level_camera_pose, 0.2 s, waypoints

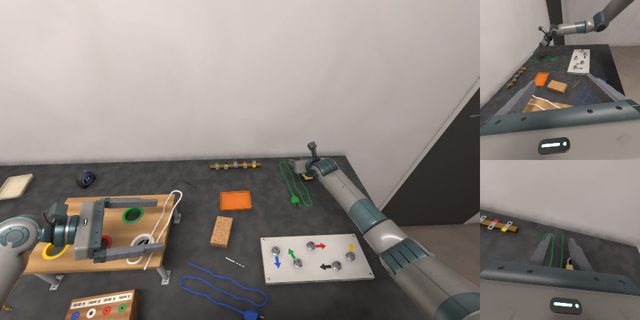R 262 685 724, -13 59 80, 99 0 16, 46. L -227 514 302, 85 41 33, 36 0 -93, 128. Base. Head -3 43. Camera 760, 0 68 73, 100 0 0
R566671431487559580599500516046 L443629325585541533536500407128 B500500500 E500500

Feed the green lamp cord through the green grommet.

R565672431487559580599500516046 L443629326
